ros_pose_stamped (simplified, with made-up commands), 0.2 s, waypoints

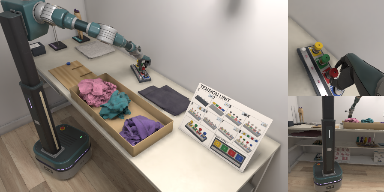R 512 -532 872, 0 0 -100, 97 -24 0, 21, tips 16 22 125, 15 72 125, 6 44 74, -10 40 66, -21 39 59. Base. Camera -909 -1328 1827, 70 39 -60, 49 -87 0
pose: {position: {x: 0.5115, y: -0.5315, z: 0.8719}, orientation: {x: 0.786, y: 0.618, z: 0.000, w: 0.001}}
gripper: {position: 0.0207}
thumb: {thumb_x: 0.0157, thumb_y: 0.0220, thumb_z: 0.1246}
index: {index_x: 0.0152, index_y: 0.0718, index_z: 0.1254}
middle: {middle_x: 0.0061, middle_y: 0.0435, middle_z: 0.0744}
ring: {ring_x: -0.0099, ring_y: 0.0397, ring_z: 0.0661}
little: {little_x: -0.0210, little_y: 0.0391, little_z: 0.0594}
base: {forward: 0.0000, left: 0.0000, turn_left: 0.000}

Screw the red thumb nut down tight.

pose: {position: {x: 0.5116, y: -0.5310, z: 0.8720}, orientation: {x: 0.786, y: 0.618, z: -0.003, w: 0.000}}
gripper: {position: 0.0161}
thumb: {thumb_x: 0.0153, thumb_y: 0.0261, thumb_z: 0.1246}
index: {index_x: 0.0152, index_y: 0.0679, index_z: 0.1254}
middle: {middle_x: 0.0058, middle_y: 0.0439, middle_z: 0.0739}
ring: {ring_x: -0.0100, ring_y: 0.0400, ring_z: 0.0659}
little: {little_x: -0.0207, little_y: 0.0392, little_z: 0.0595}
